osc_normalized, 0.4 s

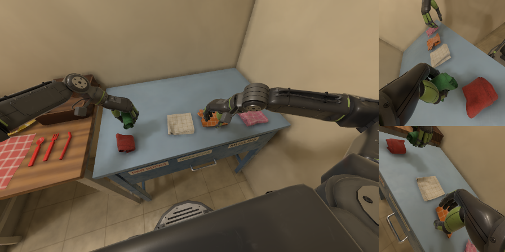R 418 -209 932, 2 2 -100, 88 48 3, 38, tips 15 21 124, 21 73 126, 4 73 126, -12 74 121, -28 76 109. L 535 143 912, 0 1 -100, 0 100 1, 12, tips 15 -34 124, 22 -61 126, 4 -61 125, -13 -57 122, -27 -57 109. Base. Head -15 52. Camera 96 -20 1369, 59 -16 -79, -26 -97 0

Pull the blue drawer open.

[-0.003, 0.000, 0.001, 0.000, 0.000, 0.000, 0.22, 0.000, 0.000, 0.000, 0.000, 0.000, 0.000, 0.000, 0.000, 0.000, 0.000, 0.000, 0.000, 0.000, 0.000, 0.000, -0.003, 0.000, 0.002, 0.000, 0.000, 0.000, 1.00, 0.000, 0.000, 0.000, 0.000, 0.000, 0.000, 0.000, 0.000, 0.000, 0.000, 0.000, 0.000, 0.000, 0.000, 0.000, -0.109, 0.012, 0.001, 0.000, 0.000]
